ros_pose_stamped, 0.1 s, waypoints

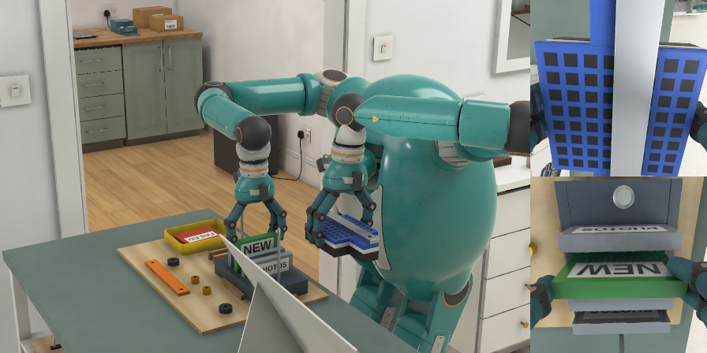R 415 25 113, -1 -1 -100, -100 -2 1, 89, tips 0 -56 146, 12 45 147, -12 56 147. L 370 269 202, 6 -1 -100, -100 2 -6, 95, tips 0 58 146, 12 -54 147, -12 -54 147. Base. Camera 1219 1401 797, -49 -81 -32, -86 52 0
right_pose: {position: {x: 0.4147, y: 0.0249, z: 0.1133}, orientation: {x: 0.714, y: -0.700, z: -0.002, w: 0.006}}
right_gripper: {position: 0.0895}
right_thumb: {thumb_x: 0.0000, thumb_y: -0.0559, thumb_z: 0.1460}
right_index: {index_x: 0.0115, index_y: 0.0454, index_z: 0.1468}
right_middle: {middle_x: -0.0115, middle_y: 0.0559, middle_z: 0.1466}
left_pose: {position: {x: 0.3698, y: 0.2692, z: 0.2016}, orientation: {x: -0.698, y: 0.716, z: -0.025, w: 0.017}}
left_gripper: {position: 0.0951}
left_thumb: {thumb_x: 0.0000, thumb_y: 0.0580, thumb_z: 0.1456}
left_index: {index_x: 0.0115, index_y: -0.0543, index_z: 0.1466}
left_middle: {middle_x: -0.0115, middle_y: -0.0541, middle_z: 0.1466}
base: {forward: 0.0000, left: 0.0000, turn_left: 0.000}

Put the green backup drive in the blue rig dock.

right_pose: {position: {x: 0.4146, y: 0.0256, z: 0.1083}, orientation: {x: 0.714, y: -0.700, z: -0.002, w: 0.005}}
right_gripper: {position: 0.0755}
right_thumb: {thumb_x: 0.0000, thumb_y: -0.0464, thumb_z: 0.1463}
right_index: {index_x: 0.0115, index_y: 0.0434, index_z: 0.1469}
right_middle: {middle_x: -0.0115, middle_y: 0.0423, middle_z: 0.1475}
left_pose: {position: {x: 0.3697, y: 0.2688, z: 0.2022}, orientation: {x: -0.701, y: 0.713, z: -0.022, w: 0.018}}
left_gripper: {position: 0.0814}
left_thumb: {thumb_x: 0.0000, thumb_y: 0.0450, thumb_z: 0.1465}
left_index: {index_x: 0.0115, index_y: -0.0454, index_z: 0.1469}
left_middle: {middle_x: -0.0115, middle_y: -0.0440, middle_z: 0.1475}
base: {forward: 0.0001, left: 0.0001, turn_left: 0.000}
